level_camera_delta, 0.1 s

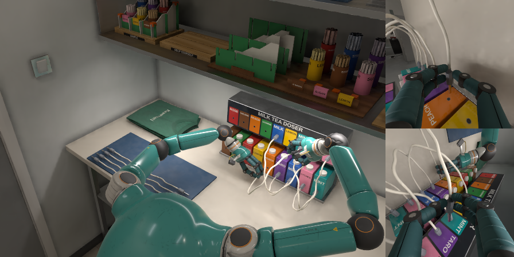R 387 815 1059, -32 67 67, -40 -74 55, 8, tips 0 -13 144, 12 11 146, -12 13 147. L 280 1006 1154, 62 64 -46, -44 77 47, 8, tips 0 13 144, 12 -11 145, -12 -13 147. Base. Camera 1060, 0 55 83, 100 0 0

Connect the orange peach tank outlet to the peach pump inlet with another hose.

R503499505501499500492t500510496i500493497m500489496 L505499501500500500492t500490496i500507497m500511496 B500500500
